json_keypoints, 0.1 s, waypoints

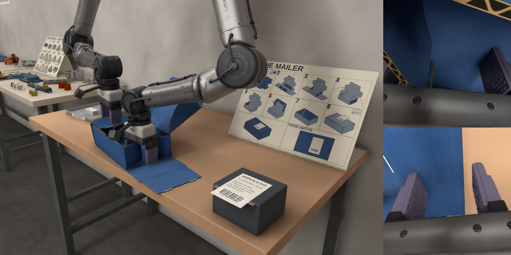R 154 -100 90, -1 -9 -100, -8 -99 9, 57. L 171 97 15, 0 0 -100, -1 -100 0, 93. Base. Camera 658 810 409, -66 -67 -34, -71 70 0
{"right": {"points": [154.8, -89.4, 209.5, 156.9, -61.4, 86.6, 150.7, -138.3, 93.4]}, "left": {"points": [170.9, 96.1, 135.1, 170.8, 39.9, 14.9, 171.6, 153.1, 15.3]}, "base": [0.0, 0.0, 0.000]}

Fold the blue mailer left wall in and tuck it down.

{"right": {"points": [155.0, -83.3, 202.1, 155.5, -69.0, 79.9, 151.1, -123.2, 85.8]}, "left": {"points": [168.5, 98.6, 127.6, 169.0, 41.9, 7.5, 169.8, 155.5, 7.6]}, "base": [0.1, -0.1, 0.001]}
